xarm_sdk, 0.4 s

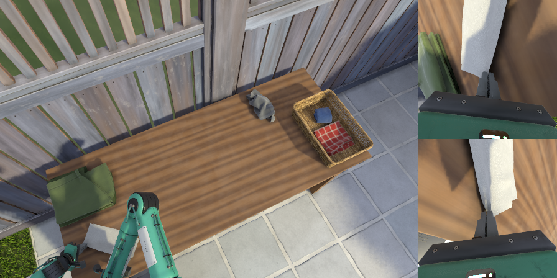R 374 -96 824, 45 -33 -83, 63 -54 56, 2. L 521 74 824, 40 -41 -82, -63 53 -57, 2. Base. Camera 131 -392 2326, 38 -20 -90, -44 -90 1
right.set_servo_cartesian([373.9, -96.2, 823.7, 146.2, -2.2, 51.0])
right.set_gripper_position(13)
left.set_servo_cartesian([521.0, 74.3, 824.0, -145.1, -2.5, -132.1])
left.set_gripper_position(16)
base.move(0.0, 0.0, 0.0)

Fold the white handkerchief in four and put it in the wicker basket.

right.set_servo_cartesian([374.0, -96.8, 824.4, 146.0, -1.8, 50.5])
right.set_gripper_position(91)
left.set_servo_cartesian([522.3, 74.7, 824.3, -145.2, -2.3, -131.9])
base.move(0.1, 0.0, 0.0)
